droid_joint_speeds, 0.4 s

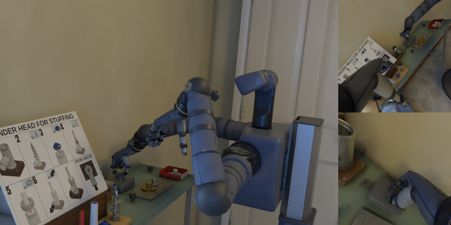R joints 91 12 -92 85 -125 78 -104, 610 33 60, 0 0 -100, 100 3 0, 10, tips 15 29 124, 15 64 125, 6 44 68, -10 40 60, -21 40 55. L joints 98 98 -31 128 123 -105 24, 251 350 317, 0 0 -100, -94 34 0, 96, tips 15 12 123, 21 -106 124, 4 -106 125, -13 -107 122, -28 -104 102. Torso joints 619. Base. Camera -261 1520 669, 40 -90 -19, -91 -42 7

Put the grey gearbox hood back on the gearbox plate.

[0.11, 0.09, 0.06, 0.20, 0.09, 0.13, 0.04, 1.00, 0.000, 0.000, 0.000, 0.000, 0.000, 0.000, 0.000, 0.000, -0.007, 0.000, 0.003, -0.004, -0.002, -0.001, -0.006, 0.00, 0.00, 0.00, 0.00, 0.00, 0.00, 0.01, 0.00, 0.000, 0.000, 0.000, 0.000, 0.000, 0.000, 0.000, 0.000, 0.000, 0.000, 0.000, 0.000, 0.000, 0.000, 0.000, 0.000, 0.000, 0.000, 0.000]
